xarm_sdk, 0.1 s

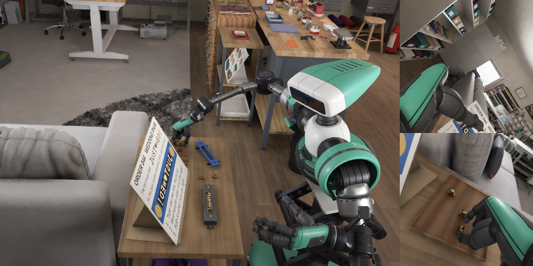R 589 -326 44, 1 18 -98, 100 -9 -1, 11, tips 15 28 125, 15 66 126, 6 44 75, -10 40 66, -21 39 59. L 401 446 377, 65 -75 11, -76 -65 1, 96, tips 15 12 123, 21 -106 124, 4 -106 125, -13 -107 122, -28 -104 102. Base. Camera 678 1100 1029, -10 -84 -54, -99 9 6
right.set_servo_cartesian([589.4, -325.6, 44.0, -179.7, -10.5, 84.9])
right.set_gripper_position(99)
right.move_thumb(15.0, 28.5, 124.8)
right.move_index(14.8, 65.6, 126.0)
right.move_middle(6.4, 43.9, 74.5)
right.move_ring(-10.2, 40.0, 66.0)
right.move_little(-21.3, 39.1, 59.4)
left.set_servo_cartesian([400.8, 445.7, 377.2, 6.4, -83.6, 124.4])
left.set_gripper_position(850)
left.move_thumb(15.1, 12.0, 123.1)
left.move_index(21.1, -105.6, 124.2)
left.move_middle(4.0, -106.2, 125.3)
left.move_ring(-12.6, -106.9, 121.5)
left.move_little(-28.1, -104.4, 102.2)
base.move(0.0, 0.0, 0.0)

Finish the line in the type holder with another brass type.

right.set_servo_cartesian([589.6, -325.9, 33.1, -179.7, -10.4, 84.4])
right.set_gripper_position(98)
right.move_thumb(15.1, 28.0, 124.8)
right.move_index(14.8, 66.2, 125.9)
right.move_middle(6.3, 43.9, 74.7)
right.move_ring(-10.2, 40.0, 65.9)
right.move_little(-21.0, 39.0, 59.4)
